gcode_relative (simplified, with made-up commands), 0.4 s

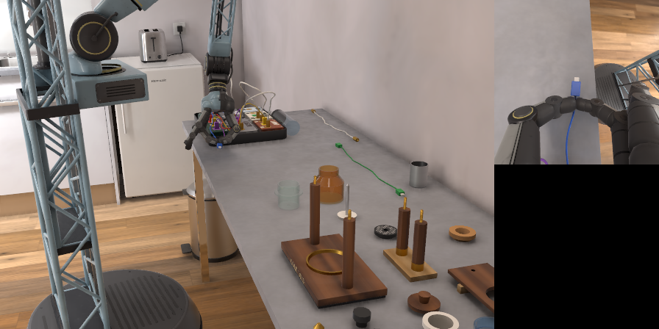R 413 -47 61, -23 -45 -86, -95 30 10, 0, tips 0 -12 159, 30 104 173, 0 6 162, -30 97 175. Base. Camera -250 -1659 599, 41 85 -33, 90 -44 -3

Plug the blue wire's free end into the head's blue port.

G91 G1 X7.1 Y27.1 Z52.3 A1.3 B-1.5 C-13.0 S0.0
M100 (middle) 0.0 -1.1 -0.7
